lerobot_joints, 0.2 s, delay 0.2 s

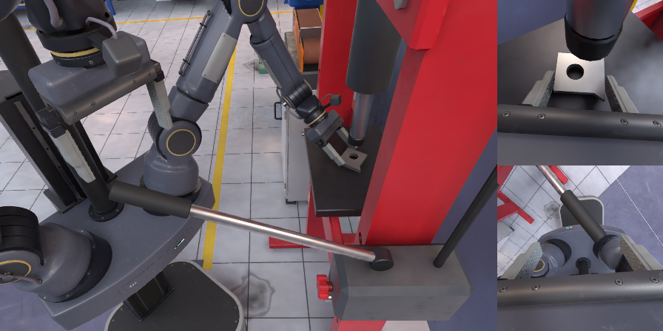R joints -67 17 -18 65 -8 112 47, 310 0 427, 0 0 -100, 0 -100 0, 110. L joints 66 22 -4 113 86 40 -145, 366 559 23, 77 4 -64, 5 -100 0, 70. Torso joints 581. Camera 649 -130 691, -50 51 -70, 76 65 -7
{"right_j1.pos": -66.8, "right_j2.pos": 17.5, "right_j3.pos": -17.7, "right_j4.pos": 65.4, "right_j5.pos": -8.4, "right_j6.pos": 112.5, "right_j7.pos": 46.8, "right_grip.pos": 100, "left_j1.pos": 65.9, "left_j2.pos": 22.0, "left_j3.pos": -3.7, "left_j4.pos": 112.6, "left_j5.pos": 86.2, "left_j6.pos": 40.2, "left_j7.pos": -144.7, "left_grip.pos": 63, "t1.pos": 581.2}

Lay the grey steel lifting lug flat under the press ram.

{"right_j1.pos": -66.8, "right_j2.pos": 17.5, "right_j3.pos": -17.7, "right_j4.pos": 65.4, "right_j5.pos": -8.4, "right_j6.pos": 112.5, "right_j7.pos": 46.8, "right_grip.pos": 100, "left_j1.pos": 65.9, "left_j2.pos": 22.7, "left_j3.pos": -3.3, "left_j4.pos": 113.6, "left_j5.pos": 89.4, "left_j6.pos": 39.3, "left_j7.pos": -147.4, "left_grip.pos": 81, "t1.pos": 581.2}
